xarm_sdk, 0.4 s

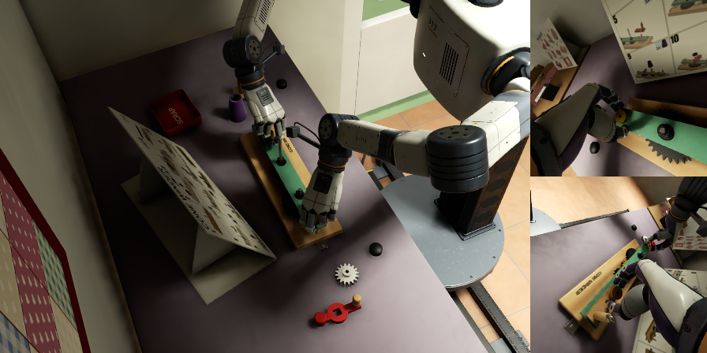R 523 -118 80, 14 -2 -99, -27 96 -6, 35, tips 15 22 124, 24 72 125, 7 72 125, -10 40 66, -22 39 60. L 526 157 71, 0 0 -100, -74 -68 0, 35, tips 15 -22 124, 23 -72 126, 7 -72 125, -10 -40 66, -21 -39 59. Base. Camera 867 853 1252, -19 -57 -80, -92 39 -6
right.set_servo_cartesian([523.4, -118.4, 79.9, -176.5, 7.6, -163.7])
right.set_gripper_position(310)
right.move_thumb(15.2, 21.8, 124.2)
right.move_index(23.6, 71.8, 125.1)
right.move_middle(6.8, 71.8, 125.3)
right.move_ring(-9.6, 40.3, 65.8)
right.move_little(-21.7, 39.0, 59.7)
left.set_servo_cartesian([525.9, 156.6, 71.5, 179.9, 0.2, -47.4])
left.set_gripper_position(309)
left.move_thumb(14.7, -21.8, 124.1)
left.move_index(23.4, -71.7, 125.5)
left.move_middle(6.7, -71.8, 125.4)
left.move_ring(-10.0, -40.5, 65.7)
left.move_little(-21.4, -38.8, 59.2)
base.move(0.0, 0.0, 0.0)

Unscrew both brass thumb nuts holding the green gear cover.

right.set_servo_cartesian([523.5, -117.9, 80.3, -177.0, 8.1, -199.2])
right.set_gripper_position(307)
right.move_thumb(15.4, 21.1, 124.7)
right.move_index(23.6, 71.9, 125.1)
right.move_middle(6.5, 72.6, 125.2)
right.move_ring(-9.7, 40.4, 65.4)
right.move_little(-21.5, 39.1, 59.9)
left.set_servo_cartesian([525.9, 157.7, 71.3, 180.0, 0.1, -83.9])
left.set_gripper_position(311)
left.move_thumb(14.8, -21.3, 124.1)
left.move_index(23.2, -72.3, 125.0)
left.move_middle(6.6, -72.5, 125.1)
left.move_ring(-10.0, -40.6, 66.2)
left.move_little(-20.8, -38.7, 59.1)
